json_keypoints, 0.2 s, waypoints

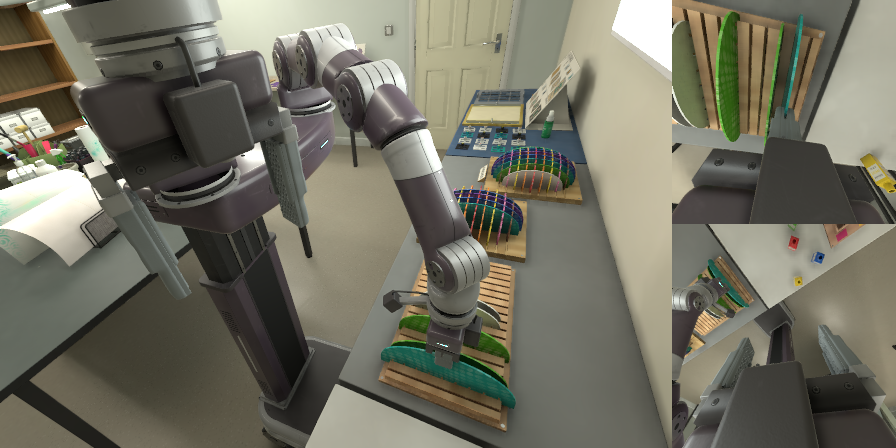R 290 -353 476, 0 0 -100, -43 -90 0, 94. L 444 -163 90, 0 0 -100, -6 -100 0, 2. Base. Camera 451 -490 613, -39 72 -58, 91 39 -13
{"right": {"points": [290.6, -354.0, 596.0, 314.4, -301.9, 476.1, 265.8, -405.0, 475.9]}, "left": {"points": [443.9, -163.1, 210.0, 443.3, -174.1, 90.0, 444.7, -152.4, 90.0]}, "base": [0.0, 0.0, 0.000]}

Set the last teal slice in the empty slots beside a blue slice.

{"right": {"points": [290.9, -352.9, 596.2, 314.7, -300.9, 476.3, 266.1, -404.0, 476.1]}, "left": {"points": [443.0, -163.8, 240.3, 442.9, -173.4, 120.3, 444.2, -153.4, 120.4]}, "base": [0.5, -0.6, 0.000]}
